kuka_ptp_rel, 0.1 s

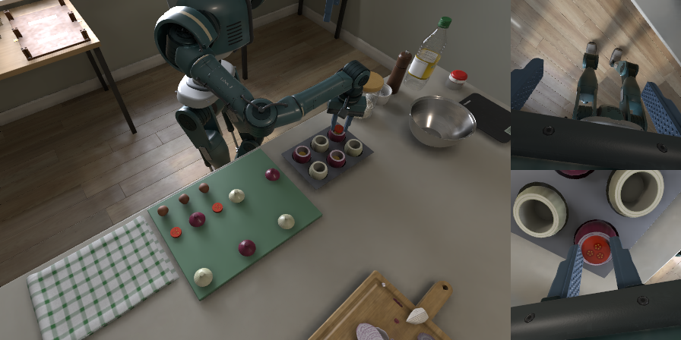R joints 72 23 -70 80 -109 99 -52, 525 -108 991, -1 0 -100, -97 -25 1, 31. L joints 126 43 -96 108 120 -99 66, 380 163 1230, 0 0 -100, 0 -100 0, 110. Torso joints 468. Base. Camera 556 -894 1748, -23 54 -81, 92 39 0

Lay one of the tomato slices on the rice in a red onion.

R: PTP_REL {A1 0.07, A2 -0.28, A3 -0.06, A4 -0.19, A5 -0.02, A6 0.01, A7 0.10}
R: GRIP(31.2)
L: PTP_REL {A1 -0.01, A2 0.05, A3 -0.01, A4 0.01, A5 -0.02, A6 0.00, A7 -0.04}
